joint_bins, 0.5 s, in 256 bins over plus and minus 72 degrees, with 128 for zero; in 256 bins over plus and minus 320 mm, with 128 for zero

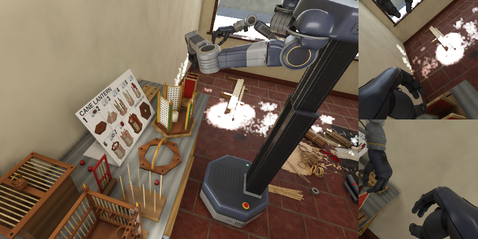R joints -63 -54 96 122 77 -56 -17, 417 -350 337, 35 6 -93, 91 20 36, 19, tips 15 30 124, 24 64 126, 7 64 125, -10 40 66, -22 39 59. L joints -8 73 -82 52 93 -55 -38, 505 -175 222, 0 0 -100, -1 100 0, 14, tips 15 -32 125, 24 -61 126, 6 -61 126, -10 -40 66, -22 -39 59. Torso joints 721. Base. Camera 309 938 735, 17 -74 -65, -95 -30 9

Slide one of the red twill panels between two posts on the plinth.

128 128 128 128 128 128 128 51 128 128 128 128 128 128 128 128 128 128 128 128 128 128 128 126 121 129 122 126 132 122 3 128 125 128 128 131 128 128 131 128 128 128 128 128 128 128 128 128 128 128
